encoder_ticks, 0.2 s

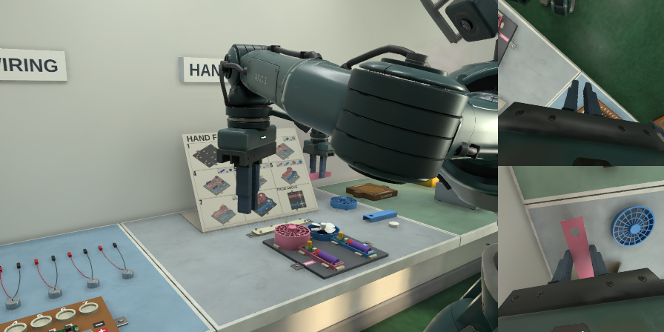R joints 100 60 -118 65 -77 74 115, 511 -501 94, 1 0 -100, -92 40 -1, 31. L joints 107 73 -93 117 100 -99 44, 380 328 233, 1 0 -100, 0 100 0, 12. Torso joints 384. Base. Camera 119 847 417, 44 -88 -21, -89 -45 1
3180,2736,709,2789,1167,2889,3362,31,3264,2883,987,3379,3185,922,2551,12,384,0,0,2048

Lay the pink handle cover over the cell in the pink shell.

3233,2827,703,2989,1109,2907,3392,28,3264,2883,987,3380,3185,922,2550,12,384,0,0,2048
